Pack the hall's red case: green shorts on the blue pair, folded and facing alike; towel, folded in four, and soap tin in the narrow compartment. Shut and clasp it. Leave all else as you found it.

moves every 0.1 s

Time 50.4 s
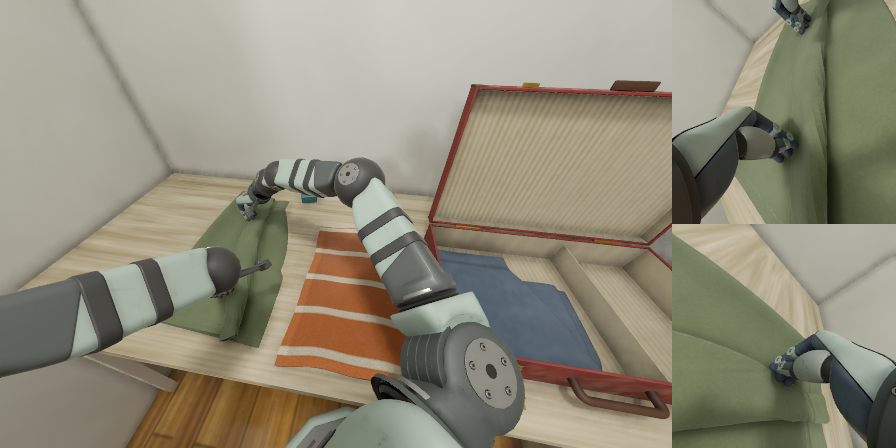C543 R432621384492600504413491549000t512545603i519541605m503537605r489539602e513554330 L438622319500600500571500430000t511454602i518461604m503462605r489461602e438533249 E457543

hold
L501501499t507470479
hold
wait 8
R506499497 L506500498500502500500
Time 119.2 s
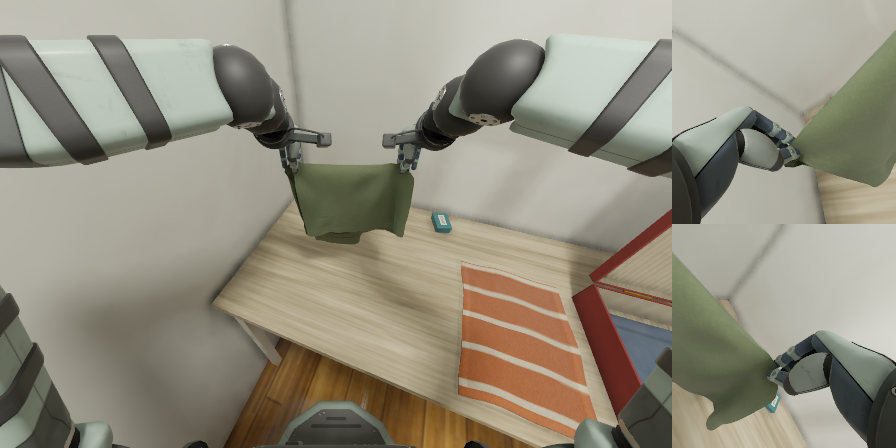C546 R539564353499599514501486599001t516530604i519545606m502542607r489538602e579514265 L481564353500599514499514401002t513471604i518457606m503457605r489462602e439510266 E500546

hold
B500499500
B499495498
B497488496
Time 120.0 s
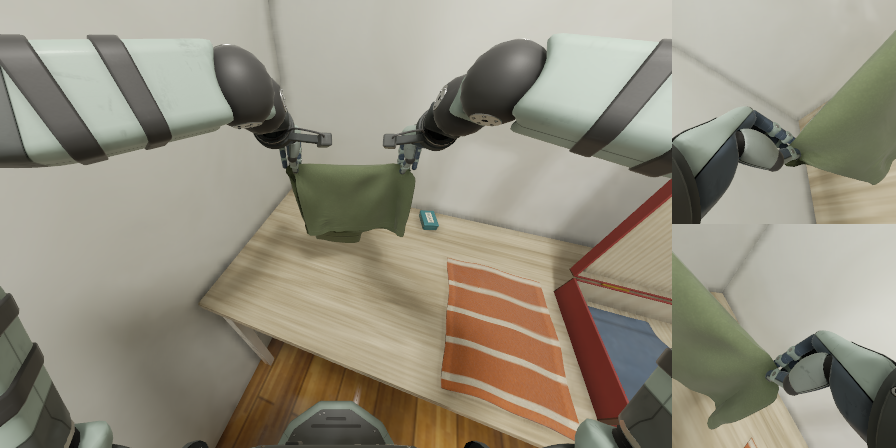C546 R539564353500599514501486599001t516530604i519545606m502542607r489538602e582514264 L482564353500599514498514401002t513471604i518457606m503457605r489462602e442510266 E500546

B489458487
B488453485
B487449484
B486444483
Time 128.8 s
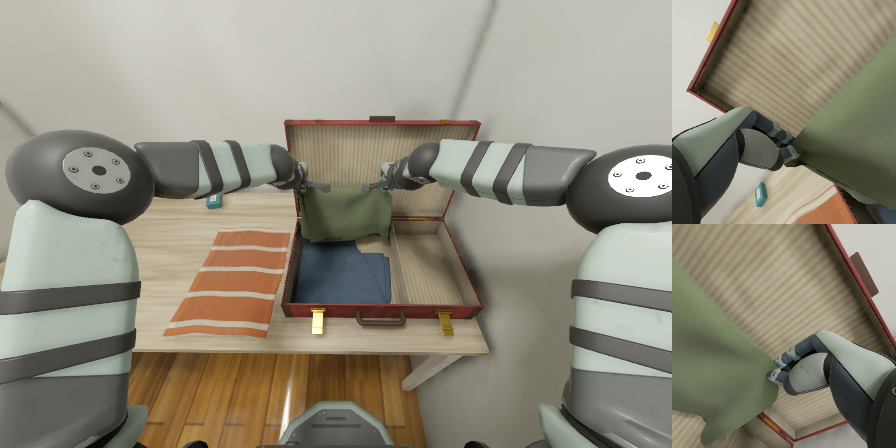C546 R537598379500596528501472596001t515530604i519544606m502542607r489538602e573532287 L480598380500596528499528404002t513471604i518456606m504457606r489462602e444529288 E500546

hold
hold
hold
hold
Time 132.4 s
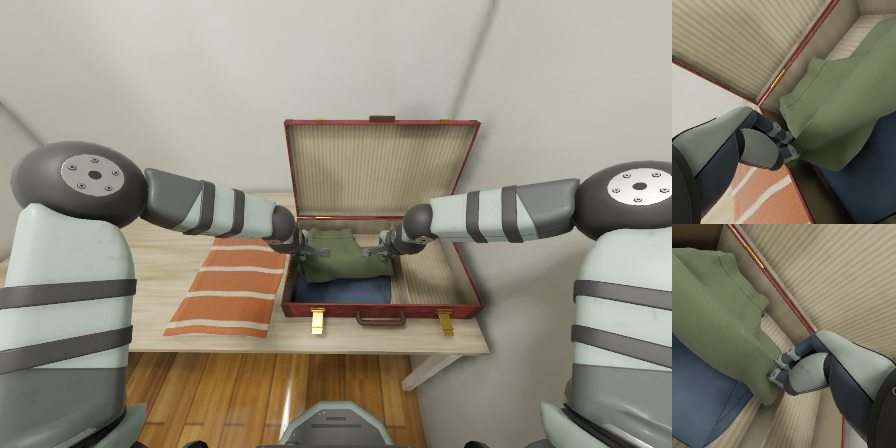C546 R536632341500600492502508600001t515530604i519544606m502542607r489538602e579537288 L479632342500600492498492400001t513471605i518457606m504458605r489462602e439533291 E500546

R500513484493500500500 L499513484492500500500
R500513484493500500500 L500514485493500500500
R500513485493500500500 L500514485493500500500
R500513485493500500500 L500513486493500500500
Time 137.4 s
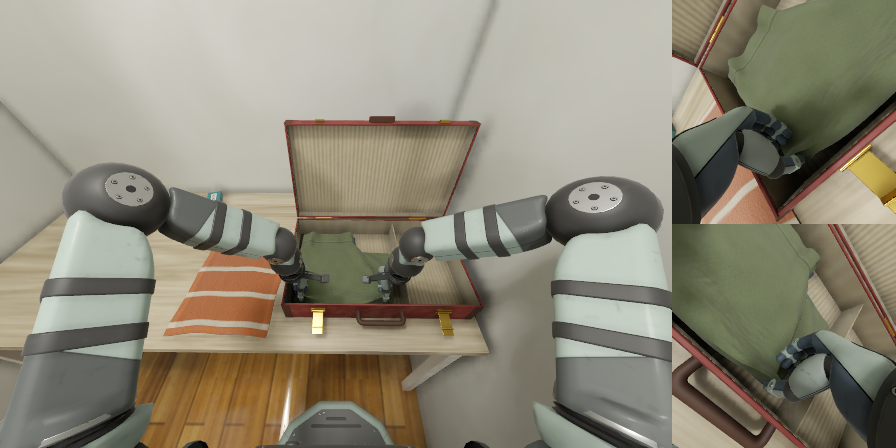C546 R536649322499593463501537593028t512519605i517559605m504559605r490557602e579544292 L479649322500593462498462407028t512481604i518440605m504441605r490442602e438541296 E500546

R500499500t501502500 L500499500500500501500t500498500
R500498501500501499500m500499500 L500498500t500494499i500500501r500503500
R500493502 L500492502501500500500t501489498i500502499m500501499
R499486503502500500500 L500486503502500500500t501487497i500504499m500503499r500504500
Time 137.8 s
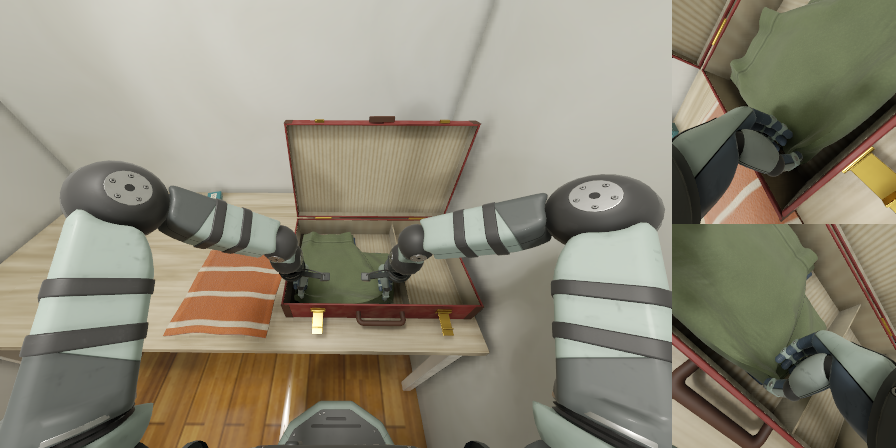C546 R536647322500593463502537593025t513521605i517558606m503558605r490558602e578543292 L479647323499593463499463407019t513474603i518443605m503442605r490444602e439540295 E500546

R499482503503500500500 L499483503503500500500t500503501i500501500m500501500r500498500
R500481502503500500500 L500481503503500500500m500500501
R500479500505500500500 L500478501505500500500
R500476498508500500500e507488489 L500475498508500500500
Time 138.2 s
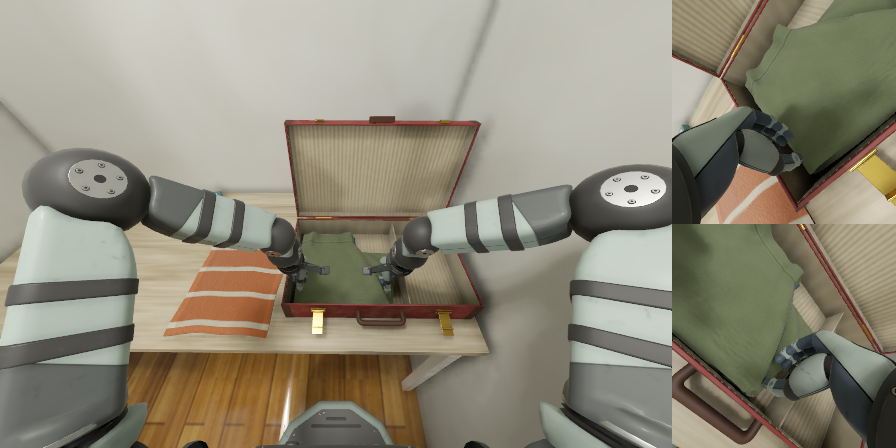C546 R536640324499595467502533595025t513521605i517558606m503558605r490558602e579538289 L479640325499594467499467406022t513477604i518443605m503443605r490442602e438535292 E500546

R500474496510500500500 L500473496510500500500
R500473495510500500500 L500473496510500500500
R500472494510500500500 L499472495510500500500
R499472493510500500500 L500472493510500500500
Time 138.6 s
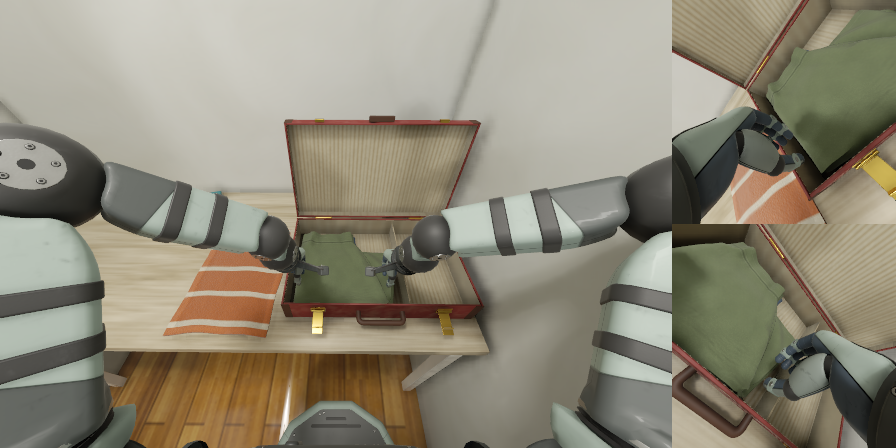C546 R536627323499599483502517599025t513521605i517558606m503558605r490558602e582531283 L479627324499598483499483402024t513479605i518443605m503443606r490442602e436526286 E500546

R499472492509500499500 L500472492510500499500
R500472492509500499500 L500472491509500500500
R500471492510499500500 L500471492509500500500
R500473492509500500500 L500473492509500500500e498486483
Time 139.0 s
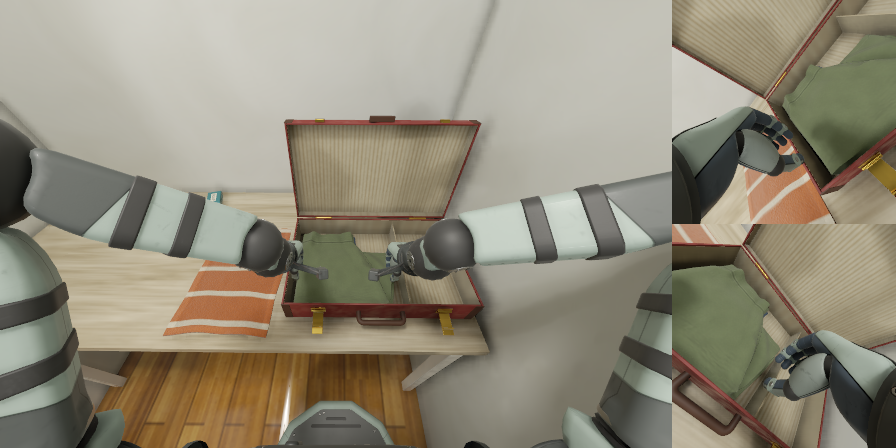C546 R536616320500600497502503600025t513521605i517558606m503558605r490558602e583524275 L479616321500600496499496400024t513479605i518443605m503443606r490442602e436518278 E500546

R500483494506500500500 L500483495506500500500
hold
L499500500
L500500500
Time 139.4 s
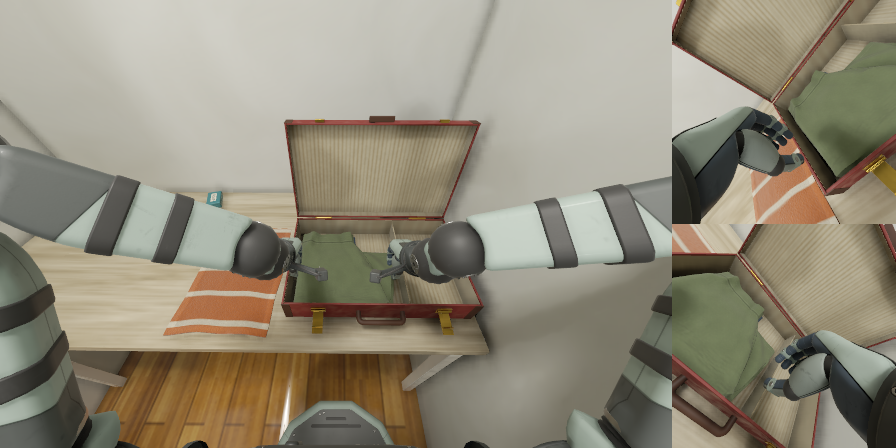C546 R536613320500600500502500600025t513521605i517558606m503558605r490558602e583521273 L479613321500600500499500400024t513479605i518443605m503443606r490442602e435516275 E500546

hold
hold
R500499497
R499499497 L500499498
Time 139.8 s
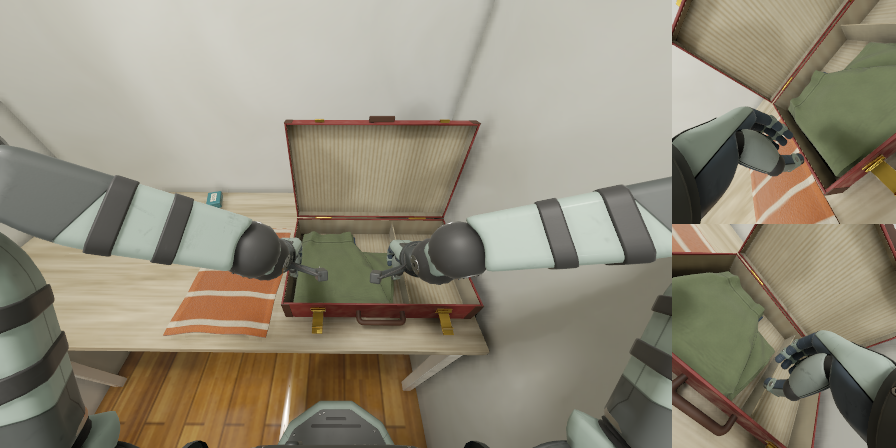C546 R536613320500600500502500600025t513521605i517558606m503558605r490558602e583521273 L479613321500600500499500400024t513479605i518443605m503443606r490442602e435516275 E500546

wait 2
R500499499
hold
B500500503
B502501510
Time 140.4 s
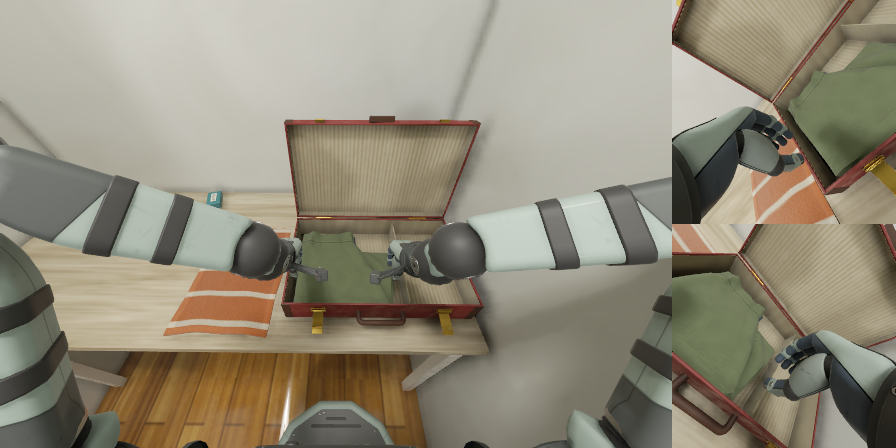C546 R536613319500600500502500600025t513521605i517558606m503558605r490558602e583521273 L479613320500600499499499400024t513479605i518443605m503443606r490442602e435516275 E500546

B504501522
B506502534
B508503546
B510504555
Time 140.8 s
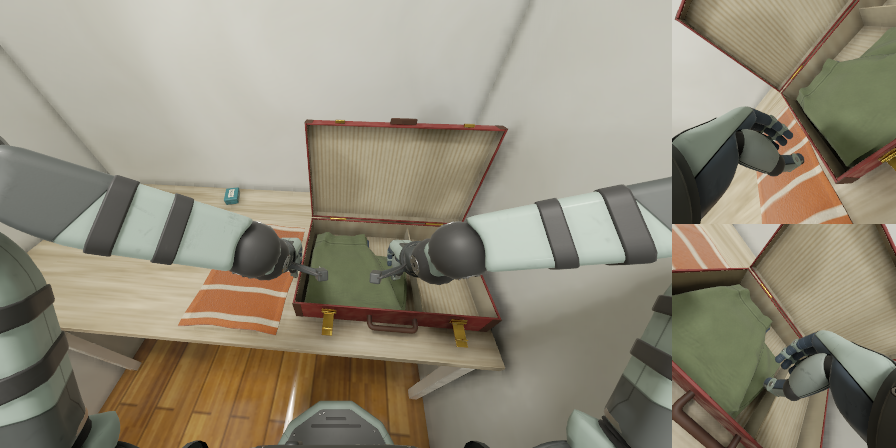C546 R536613320500600500502500600025t513521605i517558606m503558605r490558602e582521273 L479613321499600499499499400024t513479605i518443605m503443606r490442602e435516275 E500546

B511504564
B512504571
B513504576
B513505580
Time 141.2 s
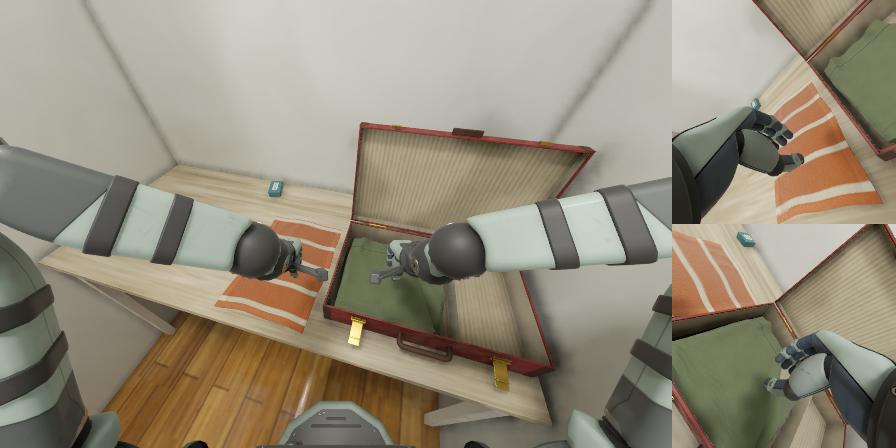C546 R536613319500600500502500600025t513521605i517558606m503558605r490558602e583521272 L479613320500600499499499400024t513479605i518443605m503443606r490442602e435516275 E500546

B513505582
B514505582
B514505579
B513505576
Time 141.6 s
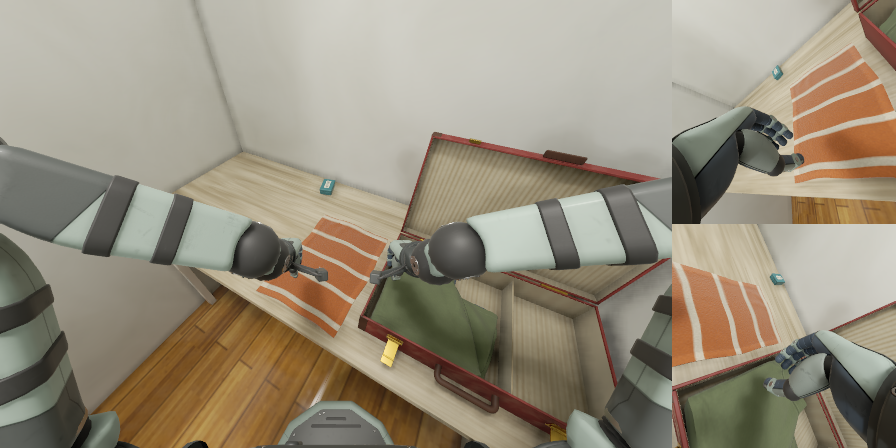C546 R536613319500600500502500600025t513521605i517558606m503558605r490558602e583521272 L479613320500600499499499400024t513479605i518443605m503443606r490442602e435516275 E500546

B512504570
B511504563
B509503554
B507503545
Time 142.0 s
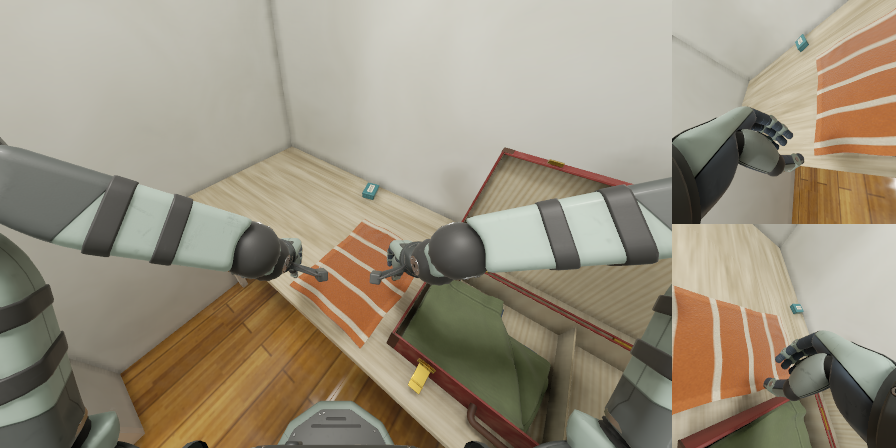C546 R536613319500600500502500600025t513521605i517558606m503558605r490558602e583521272 L479613320500600499499499400024t513479605i518443605m503443606r490442602e435516274 E500546

B506502534
B504501521
B502500509
hold
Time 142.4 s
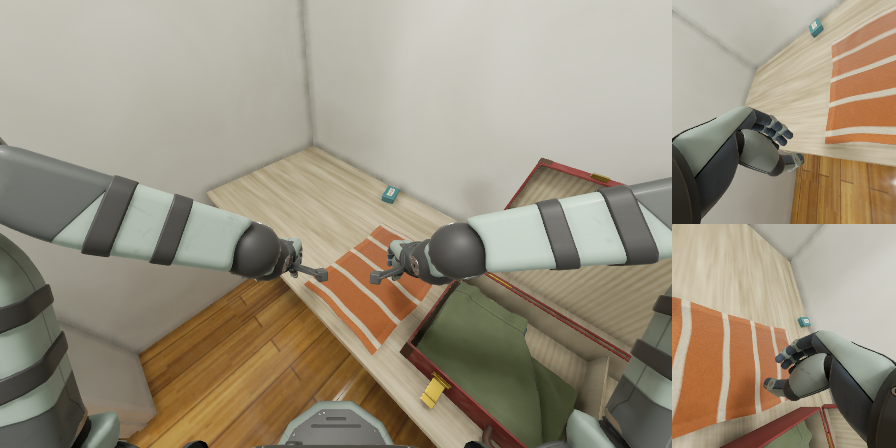C546 R536613319500600500502500600025t513521605i517558606m503558605r490558602e583521272 L479613320500600499499499400024t513479605i518443605m503443606r490442602e436516274 E500546

hold
hold
hold
hold
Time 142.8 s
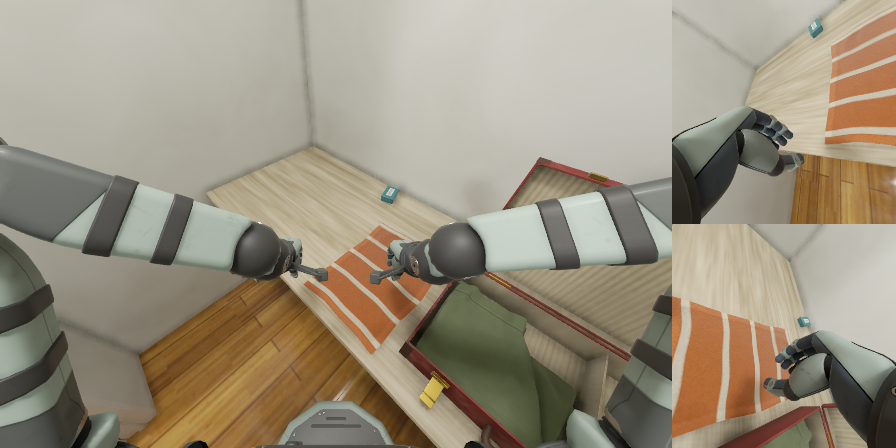C546 R536613319500600500502500600025t513521605i517558606m503558605r490558602e583521272 L479613320500600500499500400024t513479605i518443605m503443606r490442602e435516275 E500546

R500501499 L500501499
R500505499e500507501 L500505499e500507501
R500512498e500514500 L500512499e499514500
R500520499e500521501 L499520499e499521501
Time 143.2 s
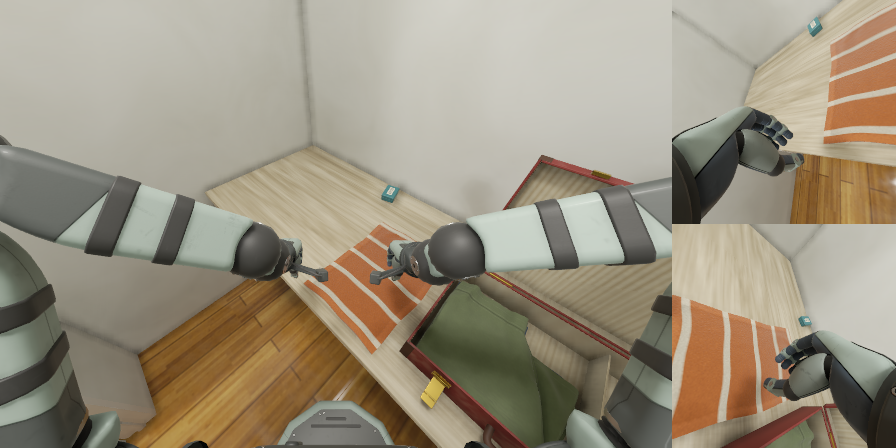C546 R536613319500600500502500600025t513521605i517558606m503558605r490558602e583521273 L479613320500600499499499400024t513479605i518443605m503443606r490442602e435516275 E500546

R499525499e499524503 L499525499e501524503
R499527499e498525504 L500527499e502525504
R500525499e499524503 L500525499e501525503
R500522499e500523501 L500522499e500523501
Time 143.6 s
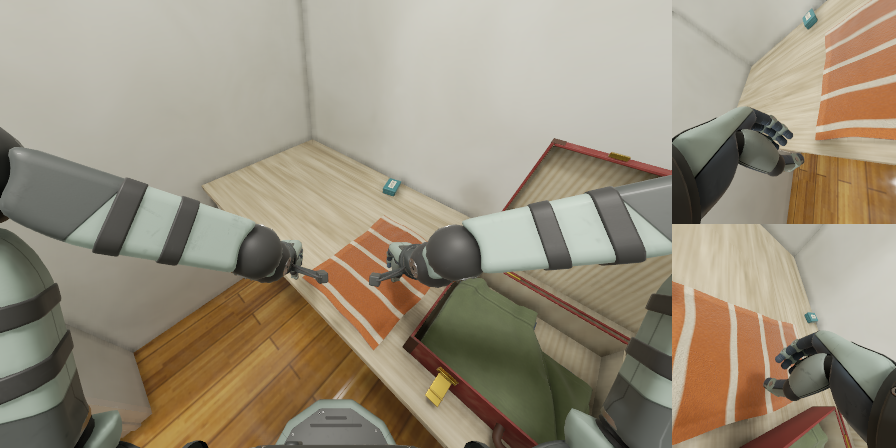C546 R536615319500600500502500600025t513521605i517558606m503558605r490558602e582523274 L479615320500600499499499400024t513479605i518443605m503443606r490442602e436518276 E500546

R500520499e501523500 L500520498e499522500
R499521499e500523501 L500521499e500523501
R500520499e500522501 L500520499e499522501
R500520499e500522501 L499520499e500522501
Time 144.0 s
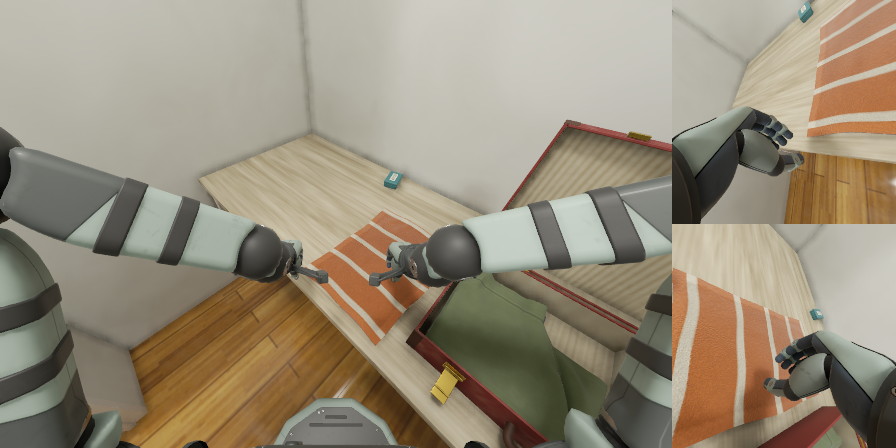C546 R536615319500600500502500600025t513521605i517558606m503558605r490558602e582522274 L479615320500600499499499400024t513479605i518443605m503443606r490442602e436517276 E500546

R500519499e501521500 L499519499e499521500
R499520499e500522501 L500520499e500522500
R499518499e501521499 L500518499e499521499
R500513499e502518496 L500513499e498518497
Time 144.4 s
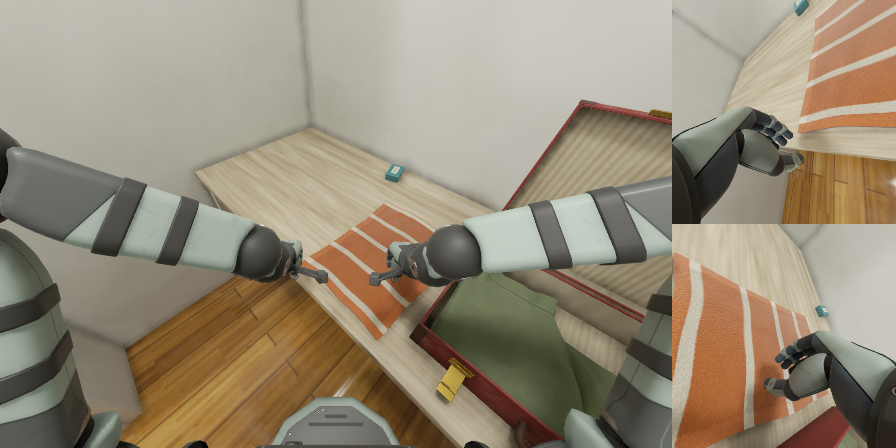C546 R536614319500600500502500600025t513521605i517558606m503558605r490558602e582523273 L479614320500600499499499400024t513479605i518443605m503443606r490442602e436518276 E500546

hold
hold
hold
hold
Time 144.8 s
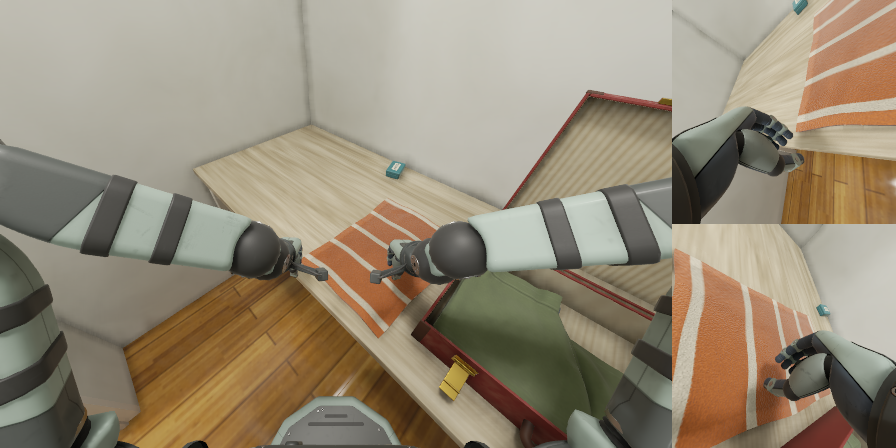C546 R536613319500600500502500600025t513521605i517558606m503558605r490558602e583521272 L479613320500600500499500400024t513479605i518443605m503443606r490442602e435516275 E500546

hold
hold
L500500499e495506505
Le490511510
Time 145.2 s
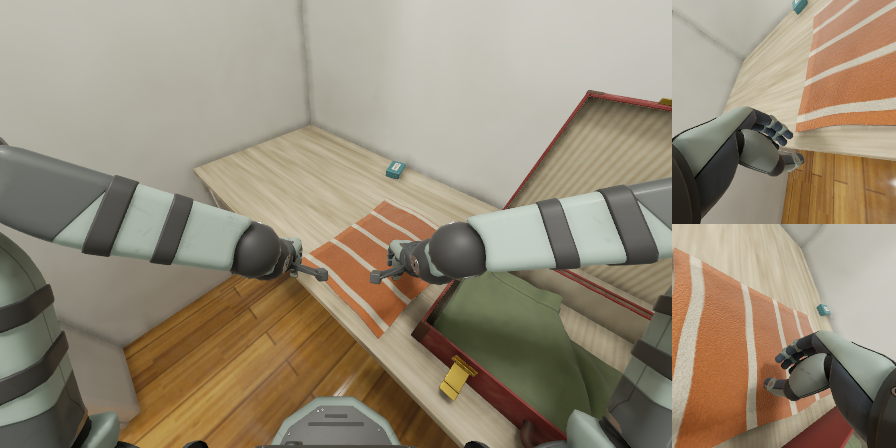C546 R536613319500600500502500600025t513521605i517558606m503558605r490558602e583521272 L479613320500600500499500400024t513479605i518443605m503443606r490442602e435517275 E500546

R501500502500499500500t500498500i500501500m500501500r500502500 L501500499500499500500t500501500i500499500m500499500e491512512
R509500517500494500500t500495500i500505500m500505500r500505500 L508500499500496500500t500504500i500496500m500496500r500496500e508506510
R519500533500489500500t500494500r500506500 L518500499500492500500t500506500i500494500m500494500r500494500e527501507
R526500543500486500500i500504500 L525500499501490500500
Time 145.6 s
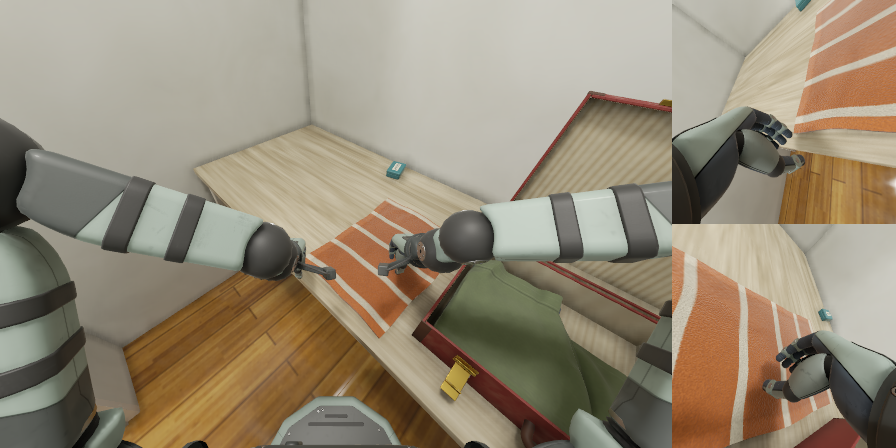C546 R540613326500600500494500600032t513517605i517562606m503562605r490562602e591525272 L483613320500600499504499400030t513481605i518440605m503439606r489439602e438519279 E500546

R528500545501485500500t500498500m500502500 L525499499501489500500
R526499544501484500500 L523499499500489500500
R524499543501484500500 L522499499500489500500
R524499544501485500500 L522500499500489500500
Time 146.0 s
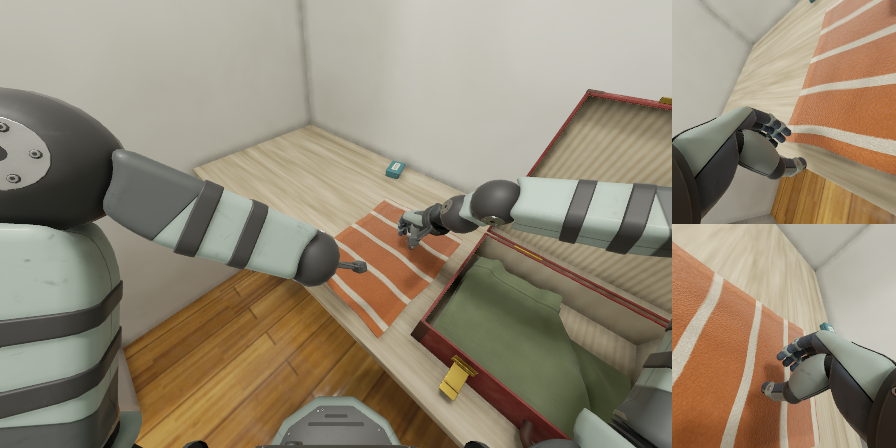C546 R551613345500600500472500596036t513515605i517563606m503563605r490564602e599534272 L492613320500600500520500402036t513484605i518437605m503437606r489436602e452519279 E500546

R525500544501485500500 L522500499500489500500
R525500544500485500500 L522500499500489499500
R525499544501485499500 L522500499501489499500
R525499544501485499500 L522500499501489500500
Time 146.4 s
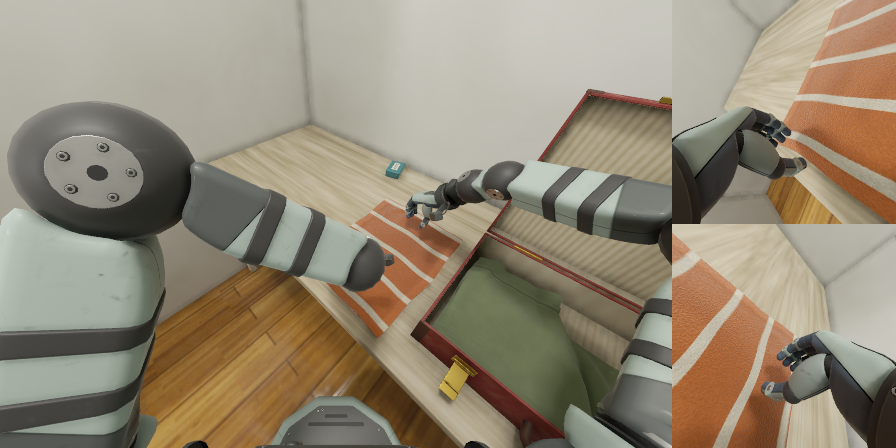C546 R562613363500600499452500588036t513515605i517563606m503564605r490564602e597540279 L502613320500600500536500407036t512484605i518437605m503437606r489436602e465521279 E500546

R524500541501486500500 L521500499500490500500
R516499526 L513500499500494500500
R506498509501497500500 L504499499
hold
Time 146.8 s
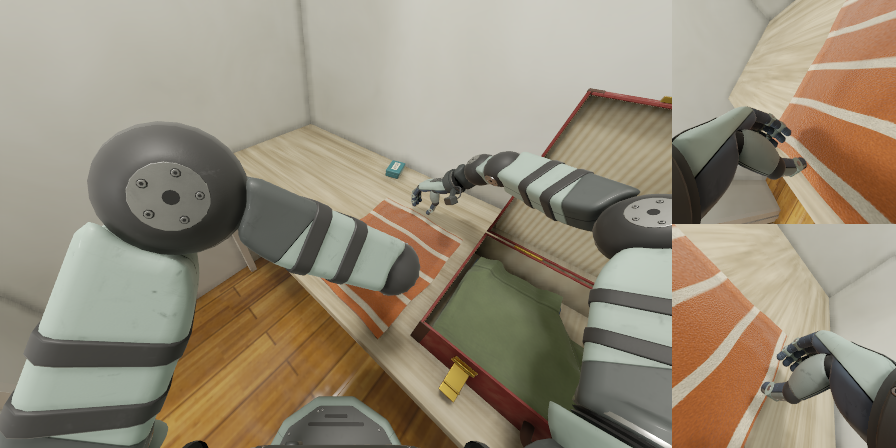C546 R568613374500600500441500581036t513515605i517563606m503564605r490564602e591546286 L508613319500600500544500410036t513484605i518437605m503437606r489436602e473523277 E500546

hold
R499499499
hold
R499500500 L499501500
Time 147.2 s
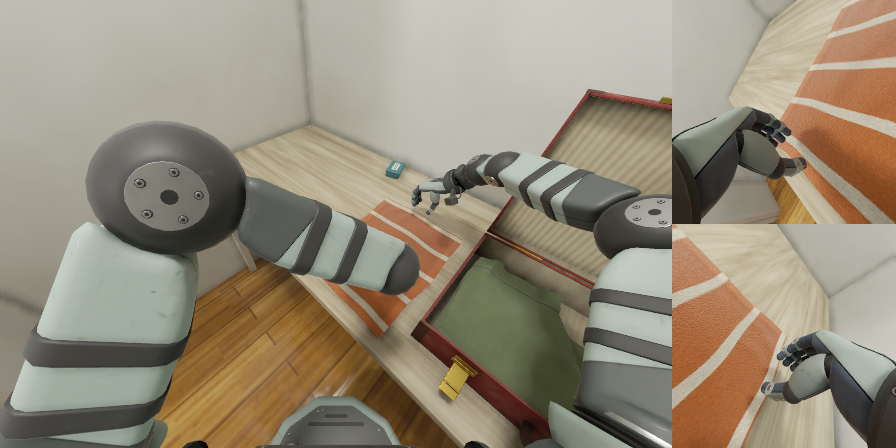C546 R568613375500600500441500580036t513515605i517563606m503564605r490564602e592546286 L508613320500600500544500410036t513484605i518437605m503437606r489436602e473523277 E500546

R499500501 L499501501
hold
hold
hold
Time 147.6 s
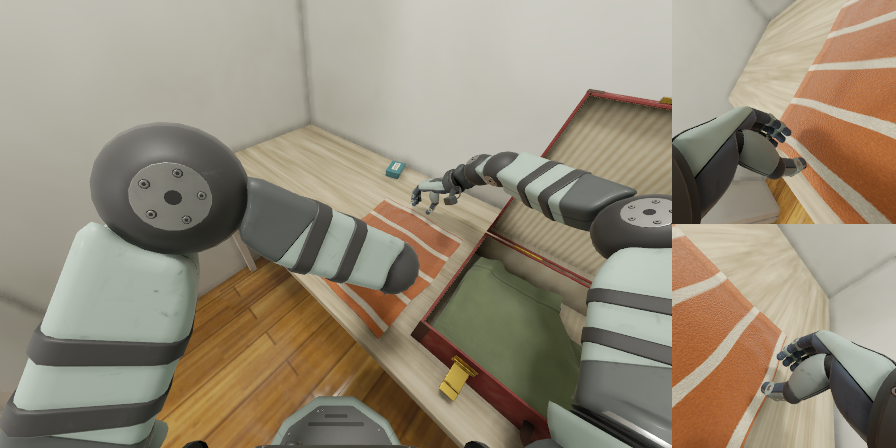C546 R568613375500600500441500580036t513515605i517563606m503564605r490564602e591546287 L508613320500600500544500410036t513484605i518437605m503437606r489436602e473523278 E500546

R500505499 L499506497500499500500
R501511499 L499512495500498500500e503512511
R502515499 L499516494500497499500e503515513
R501515500499500500500 L500516494500497499500e503515512
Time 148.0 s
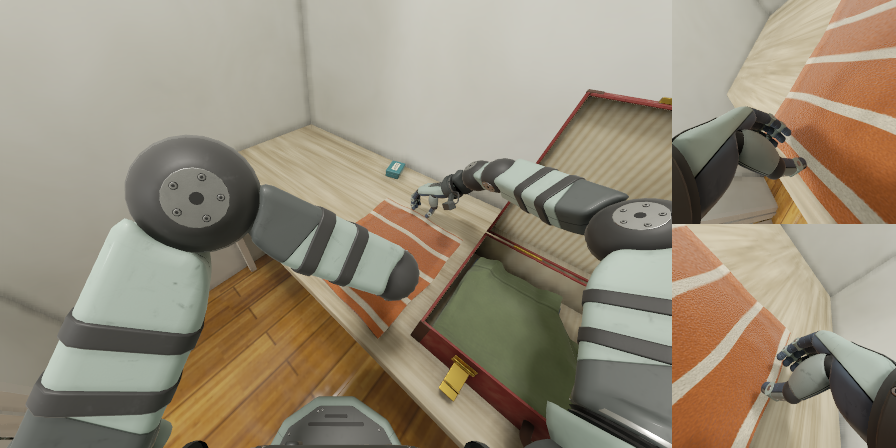C546 R569618375500600500441500581036t513515605i517563606m503564605r490564602e592548287 L508619319500600500547500412036t513484605i518437605m503437606r489436602e474527281 E500546

R501515499 L500515493501498500500e505514510
R500513499 L500514493500498500500e505515510
R500510499 L499511496500498500500e504512508
R500507499 L499508498
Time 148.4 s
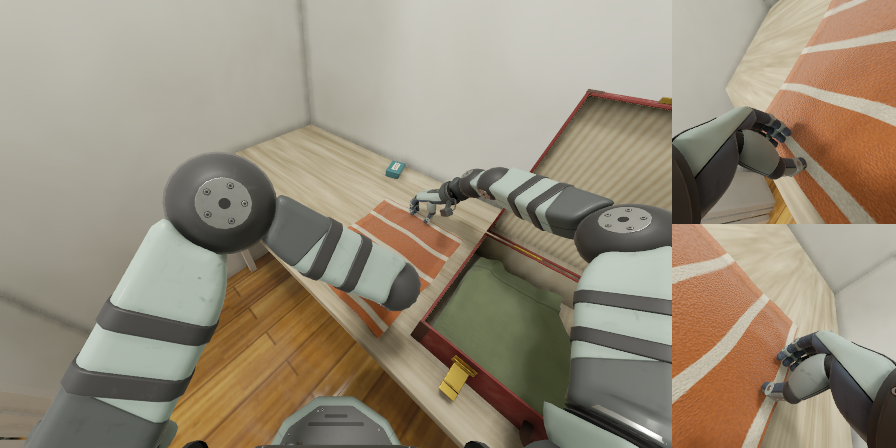C546 R569624375500600499441500580036t513515605i517563606m503564605r490564602e592552289 L508624317500600500549500413036t513484605i518437605m503437606r489436602e475532284 E500546

R499505499 L499505499
R499505498 L499505499
R499504499 L499505499
R499504499 L499505499
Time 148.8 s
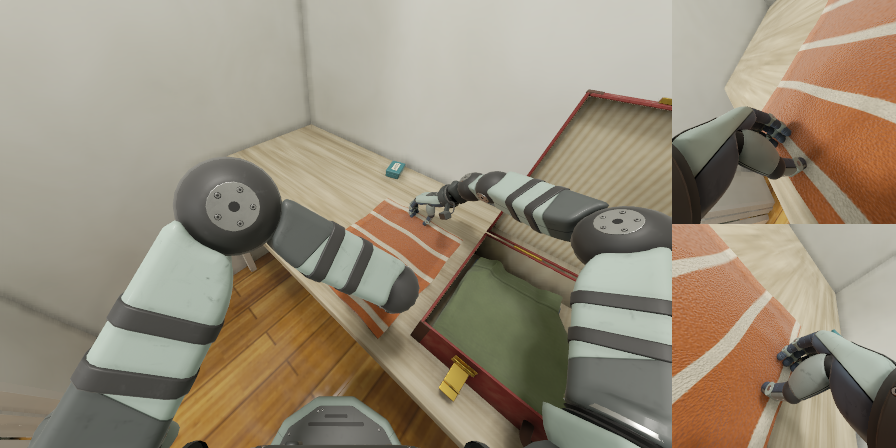C546 R570626375500600499441500580036t513515605i517563606m503564605r490564602e592553289 L508627317500600500549500413036t513484605i518437605m503437606r489436602e476534285 E500546

R499502499 L499503499
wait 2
R499501499t500503500i500498500m500499500r500499500 Lt500497500i500502500m500502500r500501500
Rt500506500i500494500m500495500r500495500 L499502499t500494500i500505500m500505500r500505500
hold
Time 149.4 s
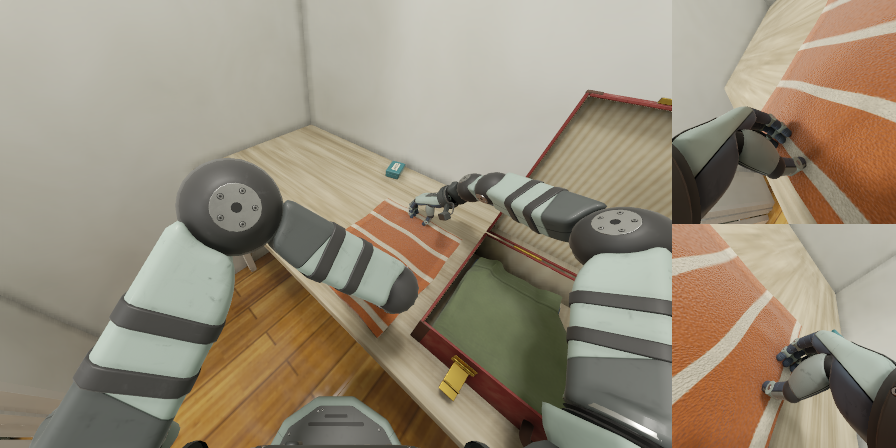C546 R569627376500600500441500580031t512518605i517560606m503561605r490562602e592553290 L508627317500600500549500413031t513483605i518439605m503439605r489438602e477534285 E500546

Rt500505500i500494500m500495500 Lt500494500i500505500m500505500r500505500
Rt500505500i500494500m500495500r500496500 Lt500494500i500506500m500505500r500504500
Rt500505500i500494500m500496500r500496500 Lt500494500m500505500r500504500
Rt500505500i500493500m500496501r500496500 Lt500494500i500506500m500505500r500504500
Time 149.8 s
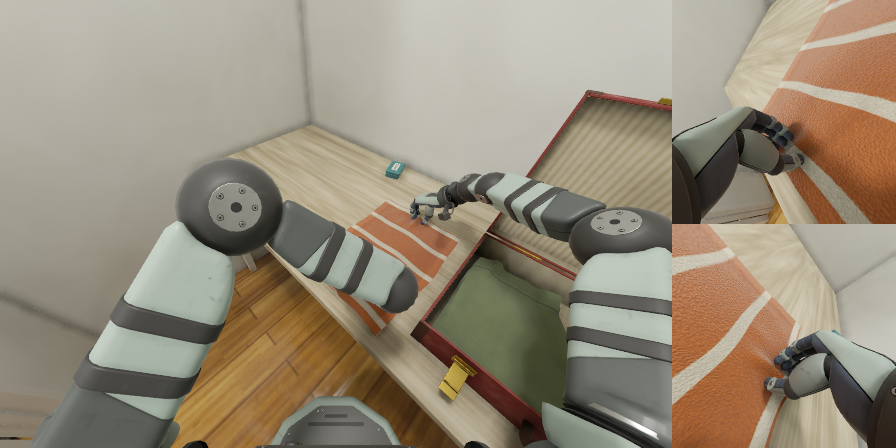C546 R569627376500600500440500580020t513522605i517554606m503556605r490557602e592553290 L508627317500600500549500413021t512478605i518445606m503445605r490443602e477534286 E500546

R500501499t500505499i500493499m500496500r500496500 Lt500494500i500506500m500505500r500504500
Rt500506499i500493499m500495500r500496500 Lt500493500i500506500m500505500r500504500
Rt500505500i500493500m500495500r500496500 Lt500493500i500507500m500505500r500504500
Rm500495500r500496500 Lt500492499i500507499m500505500r500504500
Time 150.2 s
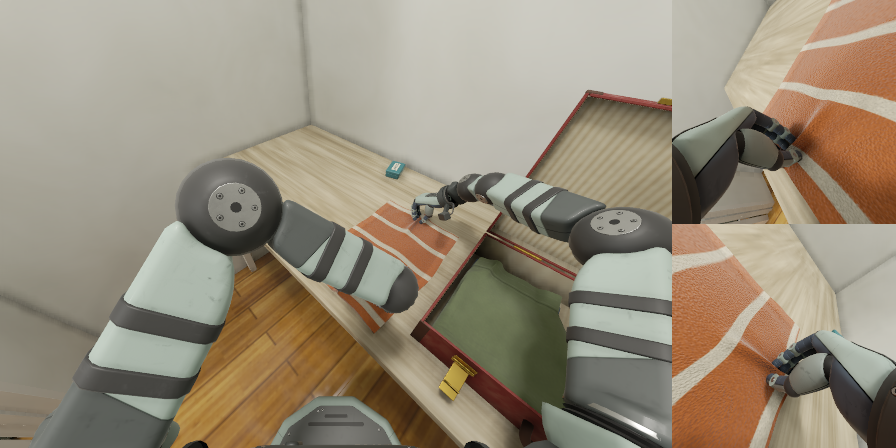C546 R569627376500600500440500580009t513527605i517547606m504550605r490552602e592554290 L508627317500600500549500413010t512473605i518451606m503450605r490448602e477534286 E500546

Rt500504500i500494499m500496500r500496500 Lt500492499i500507499m500505500r500504500
Rt500505500i500492498m500495500r500496500 Lt500492499i500507499m500505500r500504500
Rt500506499m500495500r500496500 Lt500493499m500506499r500504500
Rt500507499m500495500r500496500 Lt500498499i500506499m500506500r500505500
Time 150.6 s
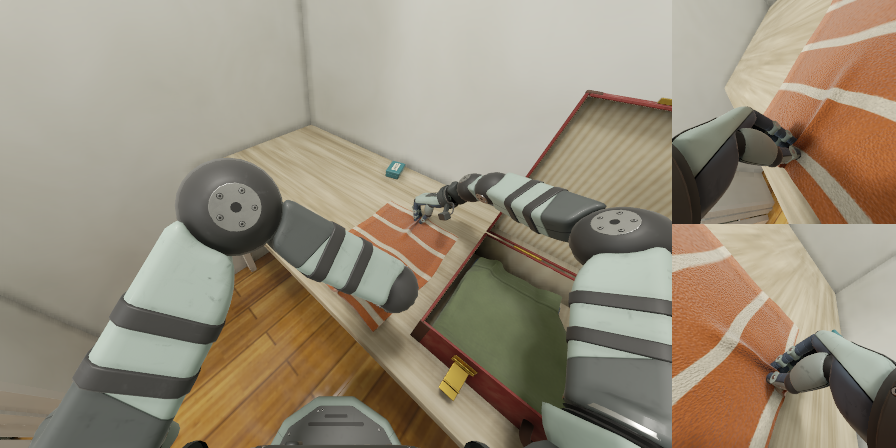C546 R569627376500600500440500580004t513528605i518544606m504545605r490548602e592554290 L508627317500600500549500413004t512470606i518455606m503454606r490452602e477534286 E500546

Rt500502499i500498499m500495500r500495500 Li500507498m500507499r500505500
Rm500495500r500495500 Li499502499m500505499r500505500
Rm500494499r500495500 Lt502479493i498509496m500505497r500507500
Rt500512497i499494498m500498498r500494500 Lt504465484i497517492m501508495
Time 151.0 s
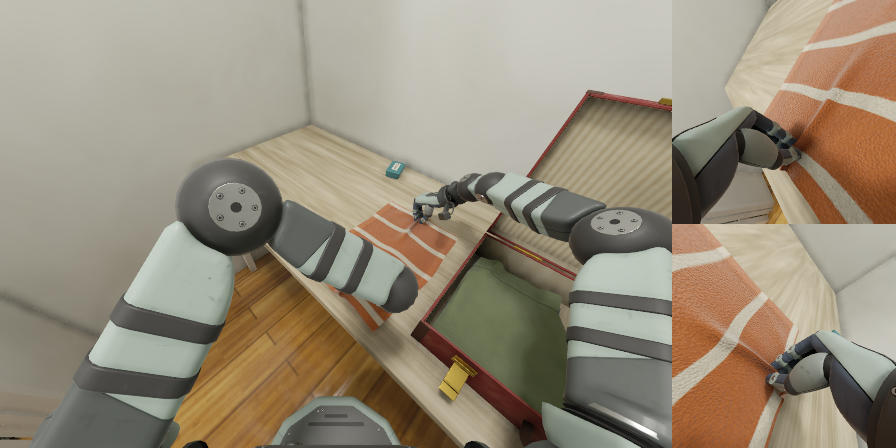C546 R569627376500600500440500580003t513527605i518543606m503541606r490542602e592553290 L508627317500600500549500413002t512471605i517457606m503457606r489459602e477534285 E500546

Rt502527489i498486494m501494496 Lt507456474i498524487m501511492
Rt505539479i498478489m501491493
Rt505541475i497477487m501489493
Rt505540476i495479488 Lm499512493
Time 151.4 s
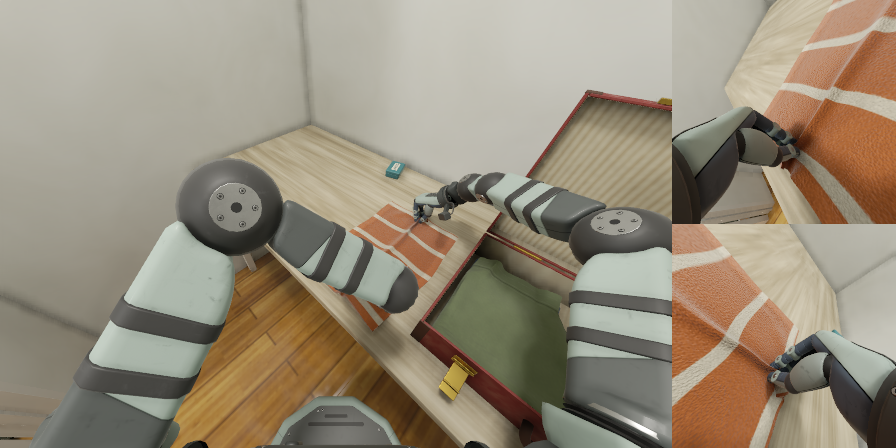C546 R569627376500600500440500580000t512530605i518542605m503542605r490538602e592553290 L508627317500600500549500413000t513468605i518457606m506456605r489462602e477534286 E500546

Ri496477488
R500498499i497477487 L499499499
R500492499t507540476m502488494 L499493499
R500487499500501499500i497477486 L499488499
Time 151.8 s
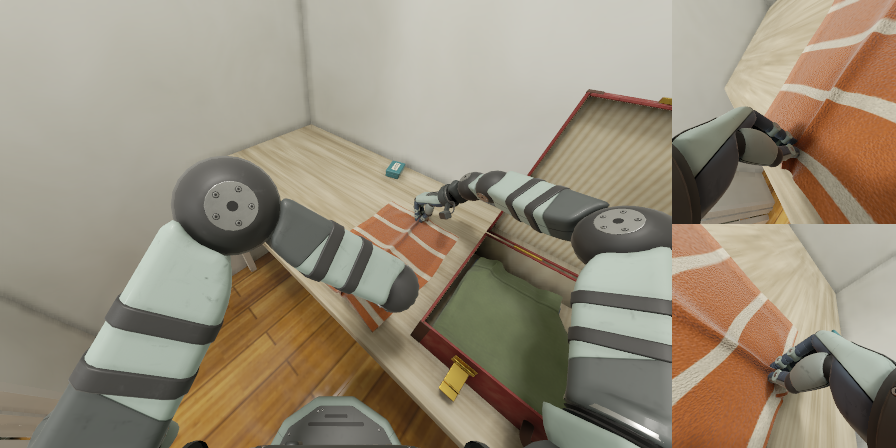C546 R570625375500600499441501580000t512530605i518542605m502542605r490538602e592553289 L508625317500600500549500413000t512468605i517457606m504456606r489462602e476533285 E500546

R499483499 L499484498500501500500
R498479499501501500500t506540475 L499479498
R499473499m502488493 L498473499e495482487
R499468499 L498468500e495478482
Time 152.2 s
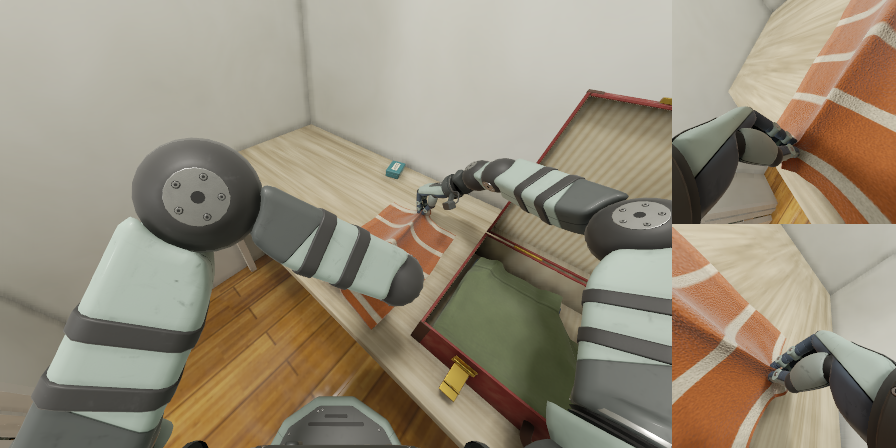C546 R569616375500600500442500581000t513531605i518543606m503542605r490538602e591548287 L508616317500600500549500413000t512468605i517456606m504456606r489462602e474528281 E500546

R499466500i497475486 L498466499e496476477
R498473500 L499473499e498481480
R498486499 Le500491489
L499497500
